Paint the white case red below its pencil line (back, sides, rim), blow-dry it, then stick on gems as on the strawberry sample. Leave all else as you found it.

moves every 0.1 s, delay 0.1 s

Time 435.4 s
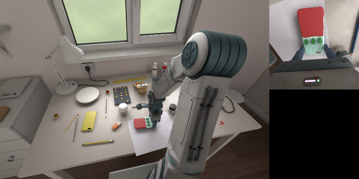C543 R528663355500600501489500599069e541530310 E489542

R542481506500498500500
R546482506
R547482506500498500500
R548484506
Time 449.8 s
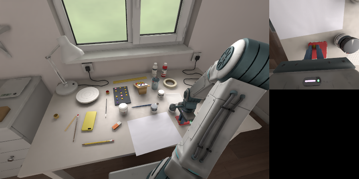C543 R573665356500600500481500598014e561534307 E489542

R500498500
R500495500
R500494500
R500496500
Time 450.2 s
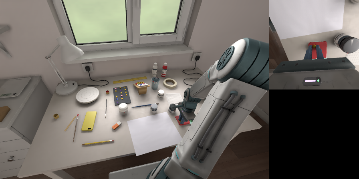C543 R573664356500600500481500598014e561534306 E489542

hold
hold
R500500500500500500494
hold
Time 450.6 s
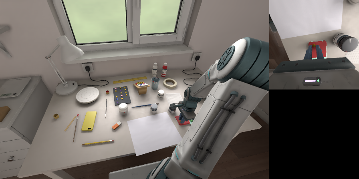C543 R573663356500600500482500598014e561533306 E489542

hold
hold
R500501500500500500494
R500502500
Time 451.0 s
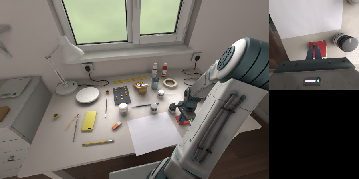C543 R573663356500600500482500598006e561533306 E489542

R500504500
R500504500
R500505500
hold
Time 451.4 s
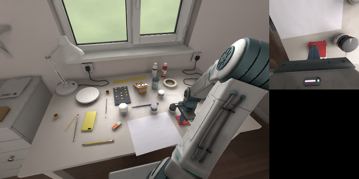C543 R573663356500600500482500598000e561533306 E489542

hold
R499500501
R496493502
R487483507e492494491
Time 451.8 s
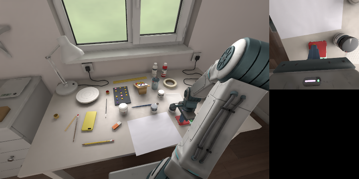C543 R573663356500600500482500598000e561533306 E489542

R477475512500500500510e486491490
R468474517500500500506
R462476520
R458483522500500500506
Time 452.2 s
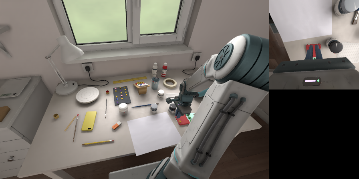C543 R562653362500600500481500598002e553530303 E489542

R457491523500500500506
R455497525
R455499524500500500503
R455500524
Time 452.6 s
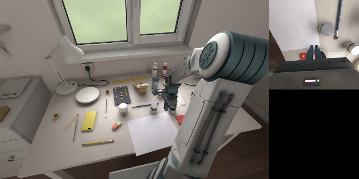C543 R547650370501600500481500598006e548530307 E489542

R455500524500500501503
R455501524e491510523
R456502524e490512524
R456505524e486514526
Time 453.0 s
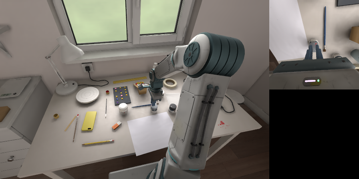C543 R528650381500600500482500598011e543534316 E489542

R455507524500500500503e483515527
R455509524e482517527
R455509524e481518526
R455509524e479520525
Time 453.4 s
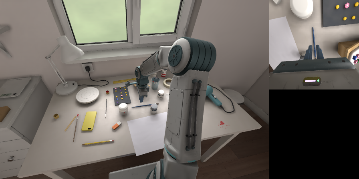C543 R509653391500600500482500598014e537540327 E489542

R455508524501500500504e478521525
R456509524
R458508523
R467507518
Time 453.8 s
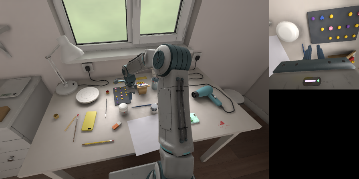C543 R490656401500600500482500598018e527549338 E489542

R478505512
R489502506
hold
hold
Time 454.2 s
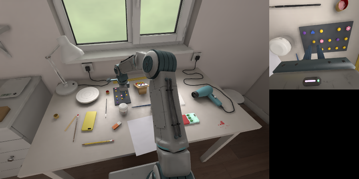C543 R480658406500600500482500598018e521555343 E489542

hold
hold
R499504499
R497508499
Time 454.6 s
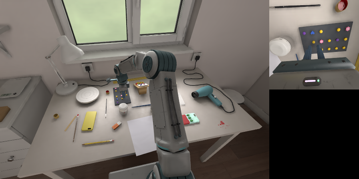C543 R480658406500600500482500598018e521555343 E489542

R496513499
R497514499
R499512499
R500507499
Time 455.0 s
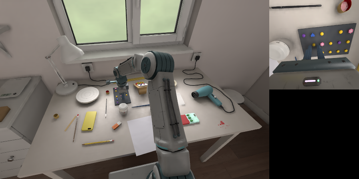C543 R478663406500600500482500598018e520557344 E489542

R500503500
hold
hold
R500500500500500500492
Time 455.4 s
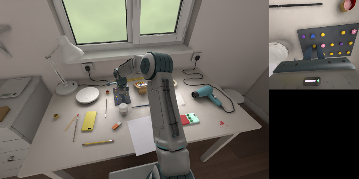C543 R478665406500600500482500598018e519558345 E489542

hold
hold
R500500500500500500497
hold
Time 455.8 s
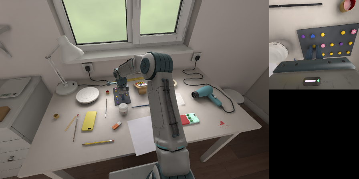C543 R478665406500600500482500598011e519558345 E489542

hold
R500500500500500500495
hold
hold
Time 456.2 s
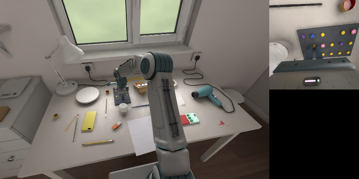C543 R478665406500600500482500598010e519558345 E489542

hold
hold
hold
R501495499
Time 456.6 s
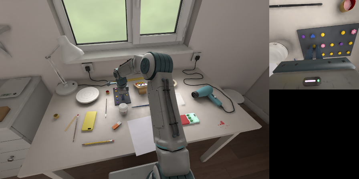C543 R478665406500600500482500598010e519558345 E489542

R504490498
R515485493
R528485487
R539485482e526477481
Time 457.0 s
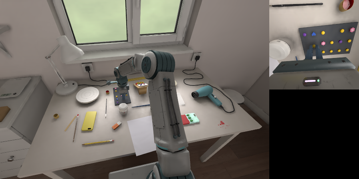C543 R481662405500600501482500598010e521555343 E489542

R544486479
R547487478
R547488478
R548488478
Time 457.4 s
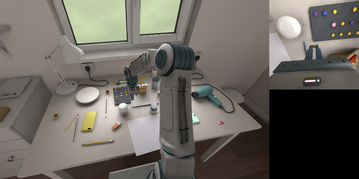C543 R501655395500600501482499598010e534543331 E489542

R548488478
R547490478
R547493479e521487476
R547496479
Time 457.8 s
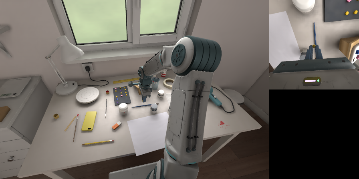C543 R518651387500600501482499598010e540537322 E489542

R547498478
R547500478
R547500478
R547500478
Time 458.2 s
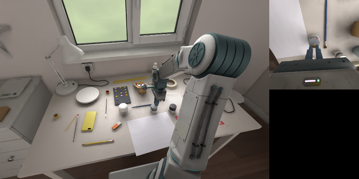C543 R538650378500600501482499598010e547533313 E489542

R547500478
R546503479
R545507480
R540518482e521506498
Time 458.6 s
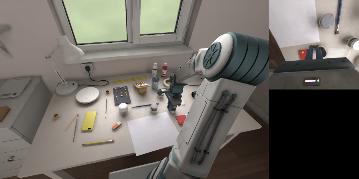C543 R557650369500600500482500598010e552531306 E489542

R533528485
R521527490
R511519495
R504510498
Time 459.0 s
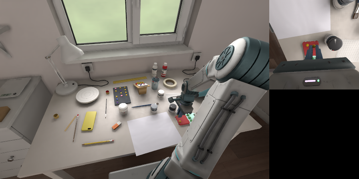C543 R571660363500600500482500598010e560534307 E489542

hold
hold
hold
hold
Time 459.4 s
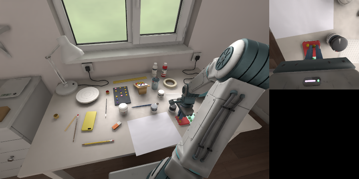C543 R572662362500600500482500598010e562535308 E489542

R499502500
R499504500
R499508500
R500509500
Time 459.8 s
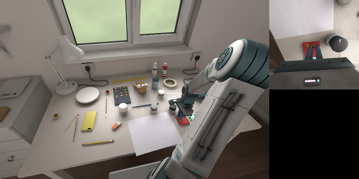C543 R572663362500600500482500598010e562535309 E489542

R500507500
R500504500
hold
hold
